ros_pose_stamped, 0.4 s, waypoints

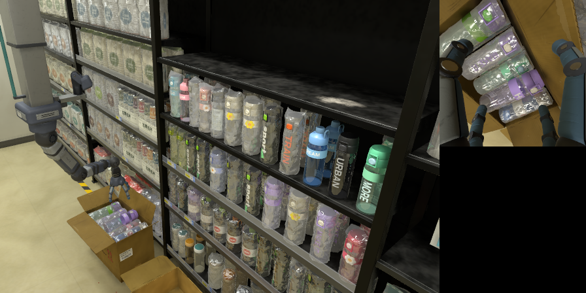R 419 92 470, 5 0 -100, 22 -97 1, 148, tips 0 -82 147, 82 0 147, 0 82 147, -82 0 147. Base. Camera -550 -1759 1768, 66 62 -42, 70 -72 2
pose: {position: {x: 0.4188, y: 0.0922, z: 0.4697}, orientation: {x: 0.993, y: 0.112, z: 0.025, w: 0.002}}
gripper: {position: 0.1475}
thumb: {thumb_x: 0.0000, thumb_y: -0.0819, thumb_z: 0.1468}
index: {index_x: 0.0816, index_y: 0.0000, index_z: 0.1470}
middle: {middle_x: 0.0000, middle_y: 0.0816, middle_z: 0.1470}
ring: {ring_x: -0.0816, ring_y: 0.0000, ring_z: 0.1470}
base: {forward: 0.0000, left: 0.0000, turn_left: 0.000}

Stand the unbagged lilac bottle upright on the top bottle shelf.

pose: {position: {x: 0.3953, y: 0.0610, z: 0.4666}, orientation: {x: 0.998, y: -0.032, z: 0.051, w: -0.013}}
gripper: {position: 0.1296}
thumb: {thumb_x: 0.0000, thumb_y: -0.0768, thumb_z: 0.1478}
index: {index_x: 0.0725, index_y: 0.0000, index_z: 0.1485}
middle: {middle_x: 0.0000, middle_y: 0.0725, middle_z: 0.1485}
ring: {ring_x: -0.0725, ring_y: 0.0000, ring_z: 0.1485}
base: {forward: 0.0000, left: 0.0001, turn_left: 0.000}
